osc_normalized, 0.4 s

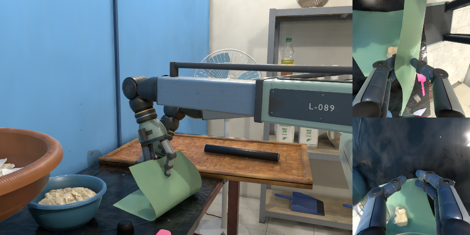R 718 -110 22, 29 35 -89, -41 -79 -45, 18, tips 0 -19 146, 12 18 147, -12 15 146. L 601 0 100, -36 4 -93, -90 23 36, 0, tips 0 6 144, 12 -9 145, -12 -8 145. Camera 256 807 415, 35 -92 -18, -93 -36 0

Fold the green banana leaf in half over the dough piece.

[0.000, 0.000, -0.002, 0.000, 0.000, 0.000, 0.51, 0.000, 0.000, 0.000, 0.000, 0.000, 0.000, 0.000, 0.014, 0.001, 0.292, -0.090, -0.255, -0.049, -0.222, 0.053, 0.99, 0.000, 0.000, 0.000, 0.000, 0.000, 0.000, 0.000, 0.000, 0.000]
